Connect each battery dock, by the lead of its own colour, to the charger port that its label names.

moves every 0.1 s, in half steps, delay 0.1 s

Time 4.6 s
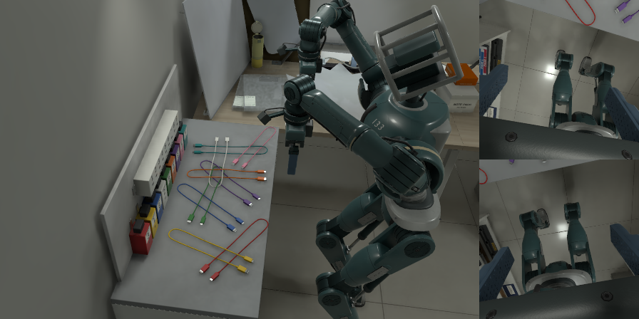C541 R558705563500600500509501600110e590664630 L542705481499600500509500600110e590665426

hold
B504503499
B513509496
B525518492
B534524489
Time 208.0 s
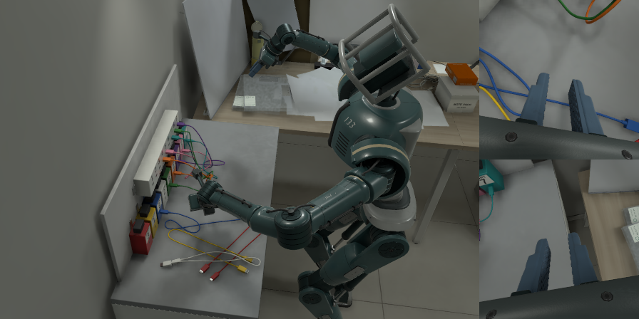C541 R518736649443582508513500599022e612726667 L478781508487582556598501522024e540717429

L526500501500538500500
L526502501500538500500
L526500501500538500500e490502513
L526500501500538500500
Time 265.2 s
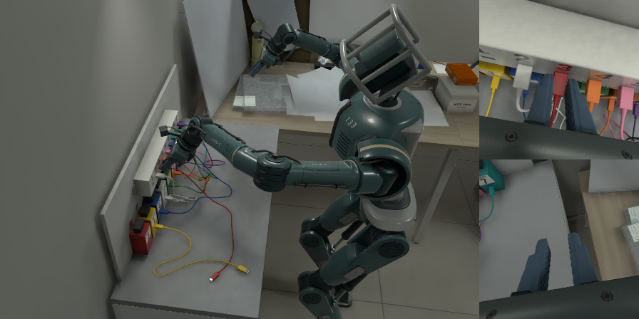C541 R518736649443582508513500599022e612726667 L445750522440580507513501599015e526701462

hold
L488500502
L498500500
L500500500
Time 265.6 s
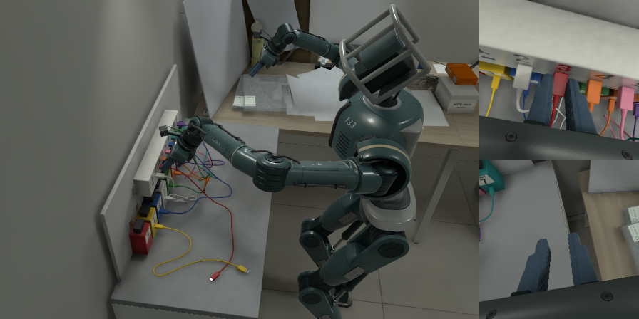C541 R518736649443582508513500599022e612726667 L444750522440579507513501599015e526701462

L500500500500500502510
L500500500500500500507
hold
hold
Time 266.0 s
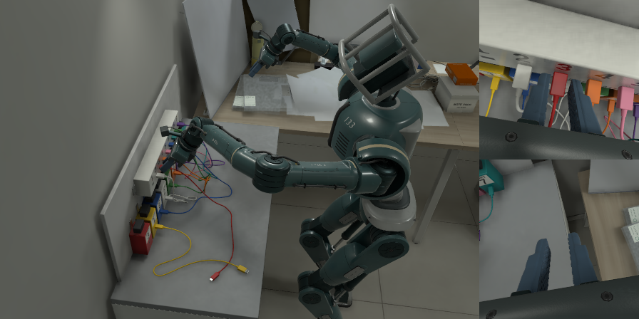C541 R518736649443582508513500599022e612726667 L445750522439579507513501599022e526701461

hold
hold
L510486499
L524470497500502500503
L545456488500506500500e517468461
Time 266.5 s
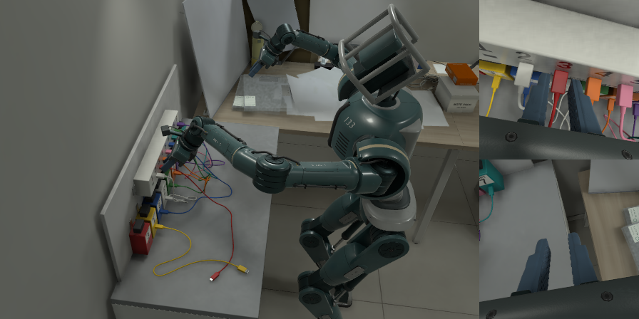C541 R518736649443582508513500599022e612726667 L446748521439579507513501599022e527700460

L560454478500514500500e526466440
L559468470500524500500
L548488467500534498500
L536500469499538496500
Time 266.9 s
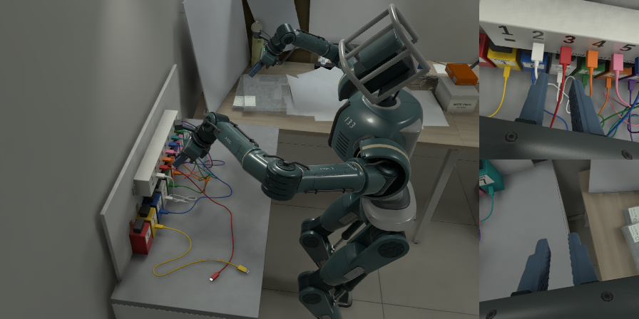C541 R518736649443582508513500599022e612726667 L458741517440579515526501597025e532695448

L531504472499540496500
L527504474500540498500
L525502475500538498500
L523502475500538498500
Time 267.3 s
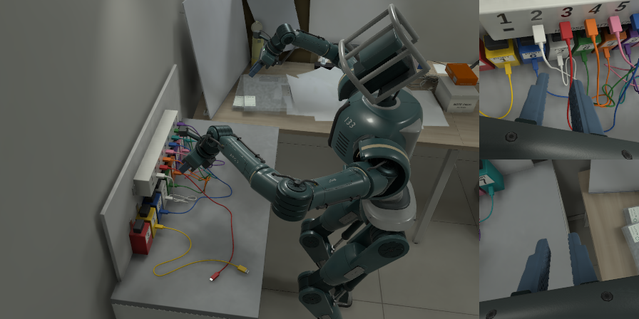C541 R518736649443582508513500599022e612726667 L464741511448580531553501585025e537698435

L523504475500540498500
L523506475498540498500
L523506473498538498500e517514476
L523506473498538498500e517512478
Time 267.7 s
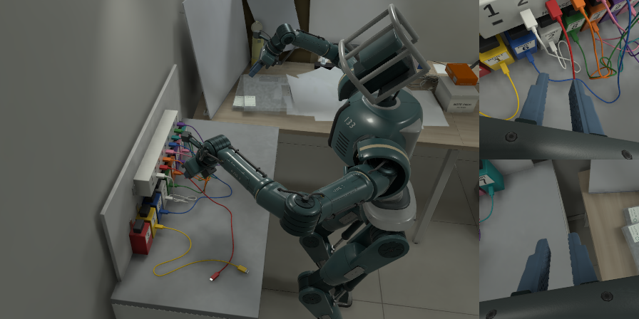C541 R518736649443582508513500599022e612726667 L470742505462581545577501564025e543703427

L523506475498540498500e514514482
L523506475498540498500e510514487
L523508475498538498500e509512489
L523510475498538498500
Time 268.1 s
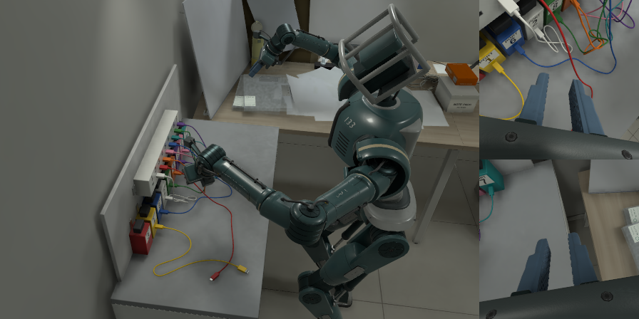C541 R518736649443582508513500599022e612726667 L475744499477582552592501540025e545706423

L523510475498540500500
L521512475500540500500
L521514475500540498500
L521516475498538498500
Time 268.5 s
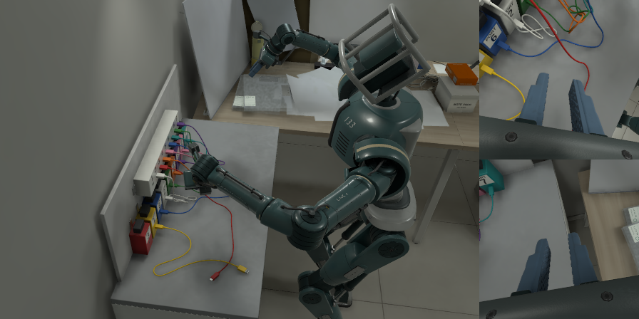C541 R518736649443582508513500599022e612725667 L479746494493582556599500512025e546709423

L519516477498538500500
L519518477498538500500
L517520478498540500500
L517520478498540500500e489502511
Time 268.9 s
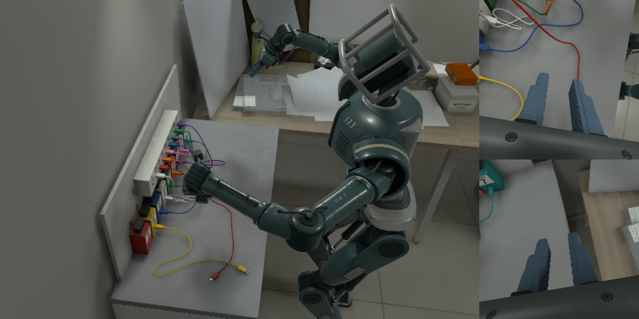C541 R518736649443582508513500599022e612725667 L483750489509583555599500483025e544711424

L517522480498538500500
L517520480498538502500
L517522478498538500500
L515522478498538500500
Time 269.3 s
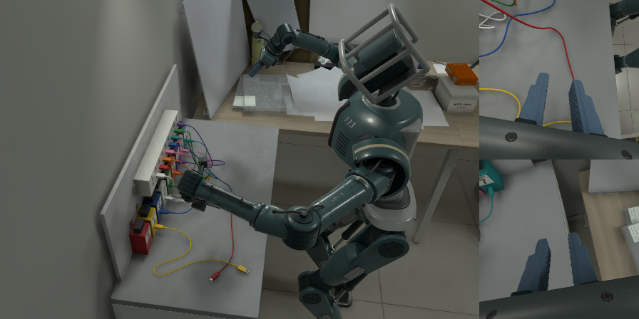C541 R518736649443582508513500599022e612725667 L487754484523584549590500456025e542712426

L516522480498540500500
L517522478498540502500
L517522478498538502500
L517522478498538502500e493502511
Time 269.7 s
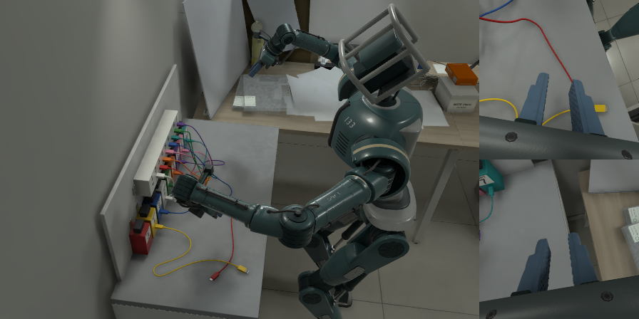C541 R518736649443582508513500599022e612725667 L491759479535585539574501432025e540714429

L517522480498538500500e491498511
L517520480498538500500
L517522480498538502500
L517524478498538502500
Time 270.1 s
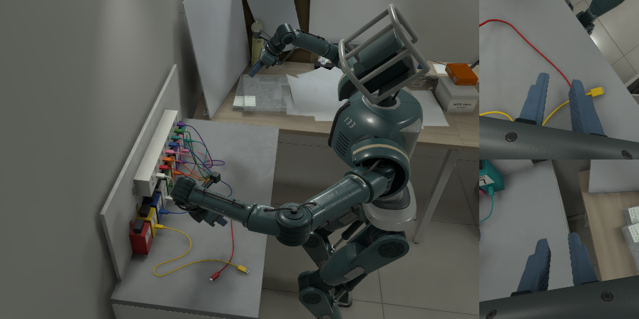C541 R518736649443582508513500599022e612726667 L494764475544586527552500414025e539715430

L517522478498540502500
L515520478500540502500
L516520480500538502500
L517522480500538502500
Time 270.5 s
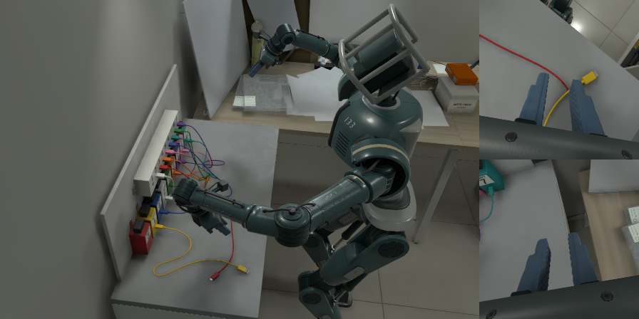C541 R518736649443582508513500599022e612726667 L498768470548587513525500403025e539716431

L517522478498538502500e503498496
L517522478498538502500
L517520478500538502500
L517522478500538502500
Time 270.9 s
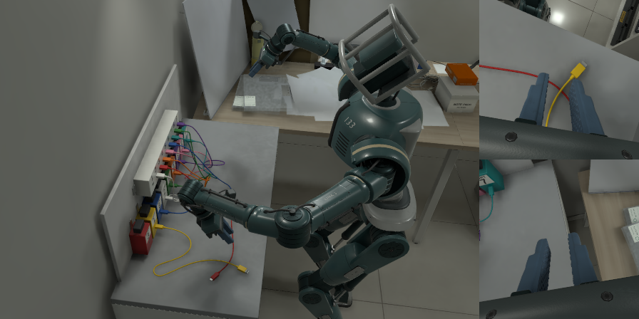C541 R518736649443582508513500599022e612726667 L501772466549587500500500400025e539716430

L517524478500538502500
L517526478500538502500
L517530478500538502500
L519542477500536502500
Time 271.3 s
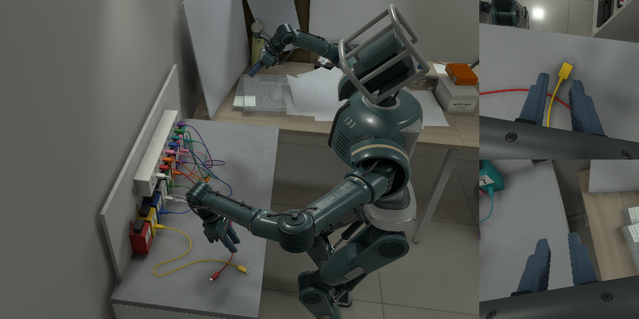C541 R518736649443582508513500599022e612726667 L505779461545588485468500405025e541718427

L519554477502534502500e512510486
L512554484502522502500
L503544494500510500500
L500526500
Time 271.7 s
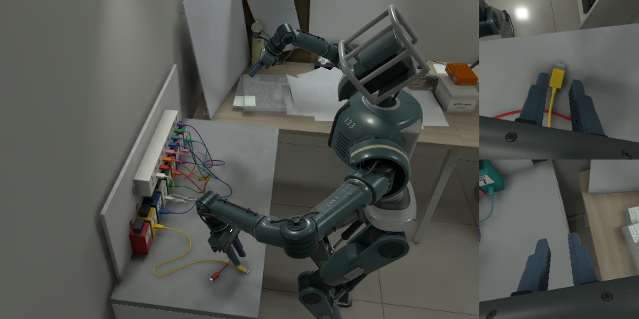C541 R518736649443582508513500599022e612726667 L508789458541588478453500412025e543721426

L500510500
hold
hold
L506514497
L510526497500502500500
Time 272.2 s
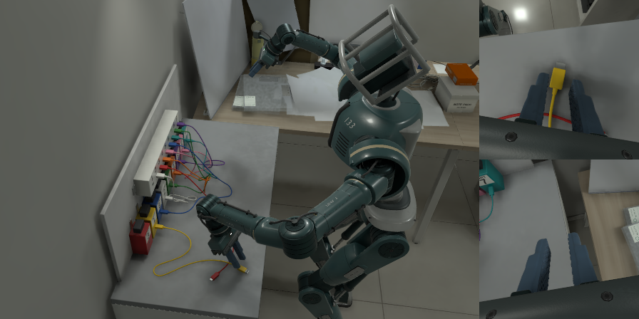C541 R518736649443582508513500599022e612726667 L508791457541588478452500412025e543722426

L508532497
L502526500500502500500
L500516500
hold
